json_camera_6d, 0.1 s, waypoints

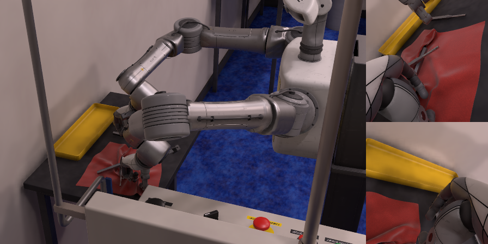R -200 52 1802, -1 84 54, -65 -42 64, 11, tips 17 32 122, 18 72 124, 7 47 80, -11 43 71. L -144 198 1665, -1 84 55, 67 41 -62, 10, tips 17 -32 122, 18 -70 124, 7 -47 80, -11 -43 71. Base. Camera 1067, 1 -84 -54
{"right": {"position": [-0.200, 0.052, 1.802], "rotation": [-0.763, 0.343, -0.548, -0.647, -0.416, 0.640], "gripper": 0.011, "thumb": [0.017, 0.032, 0.122], "index": [0.018, 0.072, 0.124], "middle": [0.007, 0.047, 0.080], "ring": [-0.011, 0.043, 0.071]}, "left": {"position": [-0.144, 0.198, 1.665], "rotation": [0.744, -0.358, 0.564, 0.668, 0.412, -0.619], "gripper": 0.010, "thumb": [0.017, -0.032, 0.122], "index": [0.018, -0.070, 0.124], "middle": [0.007, -0.047, 0.080], "ring": [-0.011, -0.043, 0.071]}, "base": [0.000, 0.000, 0.000]}

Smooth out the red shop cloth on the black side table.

{"right": {"position": [-0.187, 0.052, 1.797], "rotation": [-0.669, 0.398, -0.628, -0.744, -0.364, 0.561], "gripper": 0.011, "thumb": [0.016, 0.031, 0.122], "index": [0.018, 0.070, 0.124], "middle": [0.007, 0.048, 0.079], "ring": [-0.011, 0.043, 0.070]}, "left": {"position": [-0.144, 0.200, 1.666], "rotation": [0.743, -0.358, 0.565, 0.669, 0.409, -0.621], "gripper": 0.012, "thumb": [0.017, -0.032, 0.122], "index": [0.017, -0.073, 0.126], "middle": [0.006, -0.047, 0.078], "ring": [-0.011, -0.043, 0.071]}, "base": [0.001, 0.000, 0.001]}
